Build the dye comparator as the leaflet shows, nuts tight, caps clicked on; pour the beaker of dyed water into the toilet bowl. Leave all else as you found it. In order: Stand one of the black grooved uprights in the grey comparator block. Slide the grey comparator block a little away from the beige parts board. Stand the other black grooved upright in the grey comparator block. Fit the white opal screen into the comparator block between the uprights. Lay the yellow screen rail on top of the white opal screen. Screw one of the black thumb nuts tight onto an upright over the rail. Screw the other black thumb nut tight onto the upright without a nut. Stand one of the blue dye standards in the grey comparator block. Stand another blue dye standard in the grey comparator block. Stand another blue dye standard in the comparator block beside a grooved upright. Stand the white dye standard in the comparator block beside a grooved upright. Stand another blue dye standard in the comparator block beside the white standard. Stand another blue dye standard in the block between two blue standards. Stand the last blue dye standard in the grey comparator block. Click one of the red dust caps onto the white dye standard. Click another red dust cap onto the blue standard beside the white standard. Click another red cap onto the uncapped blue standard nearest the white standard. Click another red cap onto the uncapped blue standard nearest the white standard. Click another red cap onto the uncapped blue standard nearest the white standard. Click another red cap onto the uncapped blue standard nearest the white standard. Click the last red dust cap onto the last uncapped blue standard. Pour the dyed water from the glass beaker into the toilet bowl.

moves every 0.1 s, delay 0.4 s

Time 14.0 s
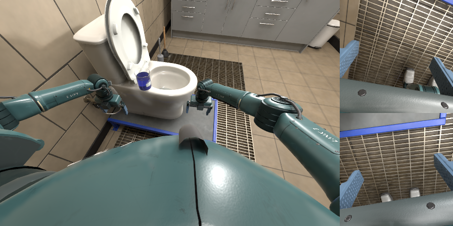C555 R541656359500600500599500488110e572571298 L423644351500600500599500488110e387565290 E508555

hold
R500499500 L500499500
R500495500e500495500 L500495500e500495500
R500490500e500490500 L500490500e500490500
R500485500e499484500 L500485500e500484500
R500481500e500481500 L500481500e500481500
R500476500e502478500 L500476500e499478500
R500474500e504477500 L500474500e499477500
R500475500e503477500 L500475500e499478500
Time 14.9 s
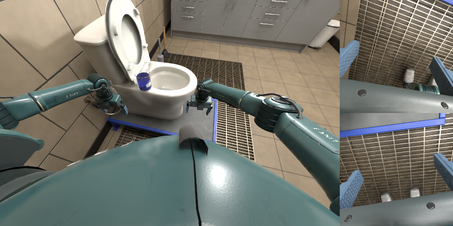C555 R541656359500600500599500488110e573571298 L423644351500600500599500488110e387565290 E508555

R500478500e501478500 L500478500e500479500
R500481500e499480500 L500481500e500480500
R500480500e500480500 L500481500e500480500
R500480500e500480500 L500480500e500480500
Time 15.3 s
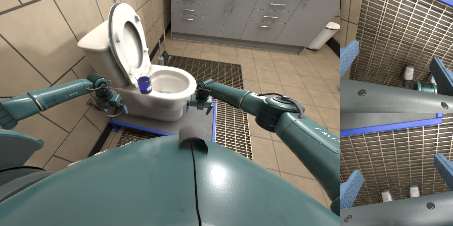C555 R541655359500600500599500488110e573570298 L423642351500600500599500488110e387565290 E508555

R500480500e499480500 L500480500e500480500
R500480500e499479500 L500479500e500479500
R499480500e499479500 L500480500e500479500
R500480500e500479500 L500480500e500479500
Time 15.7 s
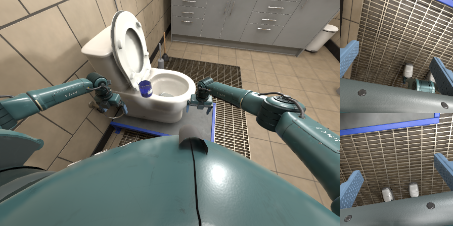C555 R541654359500600500599500488110e574570298 L423642351500600500599500488110e387565290 E508555

R500479500e501480500 L499479500e500480500
R500480500e500481500 L500480500e500480500
R500479500e500480500 L500480500e500480500
R500481499e499480500 L500481500e501480500
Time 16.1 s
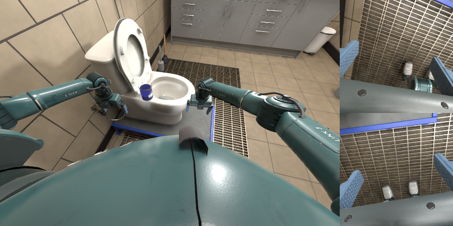C555 R541654360500600500599500488110e574570298 L424642351500600500599500488110e387565290 E508555

R500478500e500478500 L500478500e500478500
R500478500e500478500 L500478500e500478500
R500478500e500478500 L500478500e500478500
R500479500e500478500 L500479500e500479500
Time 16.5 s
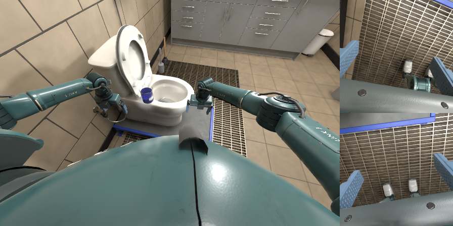C555 R541654359500600500599500488110e574570298 L423642351500600500599500488110e387565290 E508555

R500480500e500479500 L500479500e500479500
R500480500e499480500 L500480500e500480500
R500479500e500479500 L500479500e500479500
R500479500e499479500 L500480500e500479500
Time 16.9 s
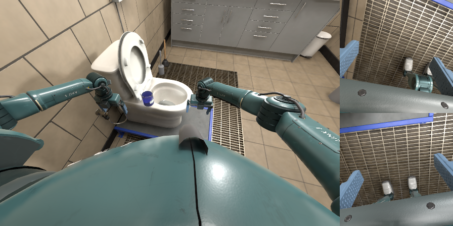C555 R541654359500600500599500488110e574570298 L423642351500600500599500488110e387565290 E508555

R500482500e497480500 L500482500e501480500
R500488500e495484499 L500488500e502484500
R500494500e497491499 L500493500e501490500
hold
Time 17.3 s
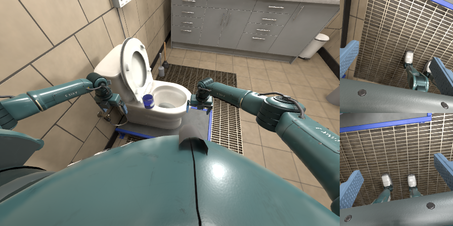C555 R541654359500600500599500488110e574570298 L423642351500600500599500488110e387565290 E508555

hold
hold
hold
R500499500
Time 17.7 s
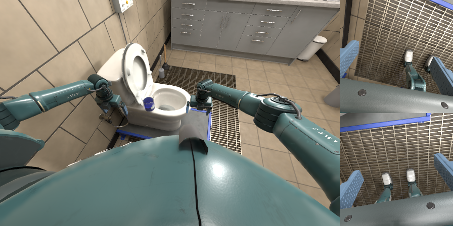C555 R541657359500600500599500488110e572571298 L423644351500600500599500488110e387566290 E508555

B500500499
B501500495
B502499490
B503498483
B504498476
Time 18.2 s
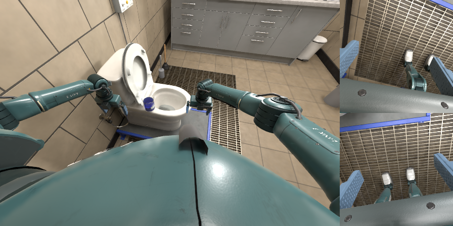C555 R541656359500600500599500488110e572571298 L423644351500600500599500488110e387565290 E508555

B505498469
B506497463
B507496458
B507496452
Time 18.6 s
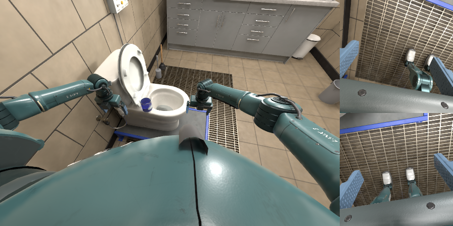C555 R541656359500600500599500488110e572571298 L423644351500600500599500488110e387565290 E508555

B508495446
B509495441
B510494436
B511494432
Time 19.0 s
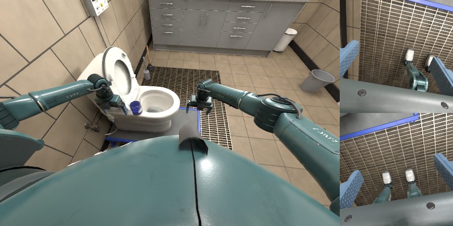C555 R541656359500600500599500488110e571571299 L423644351500600500599500488110e386565287 E508555

B512493428
B512493424
B512493420
B513493418
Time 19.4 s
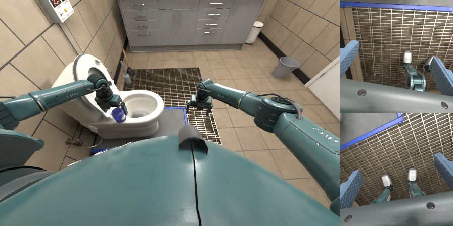C555 R541656359500600500599500488110e570571299 L423644351500600500599500488110e385565286 E508555

B513492415
B514492414
B514492412
B514492411
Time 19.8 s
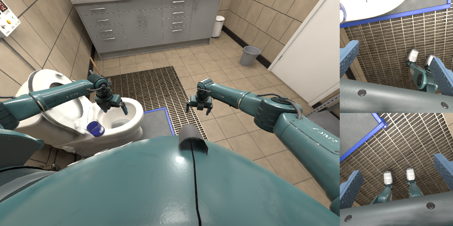C555 R541656359500600500599500488110e572571298 L423644351500600500599500488110e387565290 E508555

B514492411
B514492410
B514492411
B513492412
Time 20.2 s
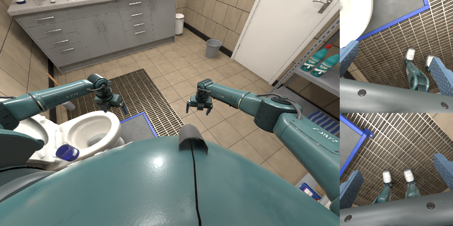C555 R541656359500600500599500488110e570571300 L423644351500600500599500488110e385565285 E508555

B513492414
B513492415
B513492419
B513493421
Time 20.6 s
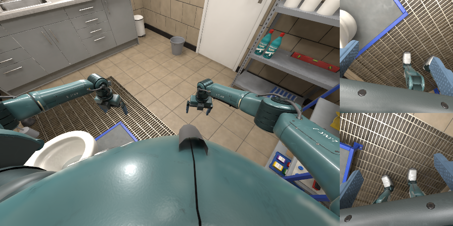C555 R541656359500600500599500488110e570571300 L423644351500600500599500488110e385565285 E508555

B512493425
B511494428
B511494432
B510495437
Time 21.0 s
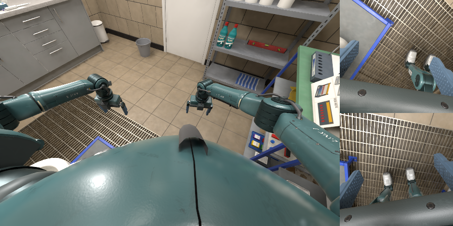C555 R541656359500600500599500488110e570571299 L423644351500600500599500488110e385565286 E508555

B509495443
B508495448
B508496453
B507496458
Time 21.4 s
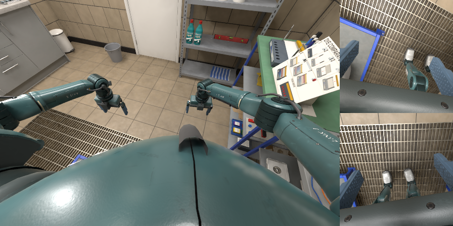C555 R541656359500600500599500488110e570571299 L423644351500600500599500488110e386565287 E508555

B506497464
B504498471
B503498477
B503499483
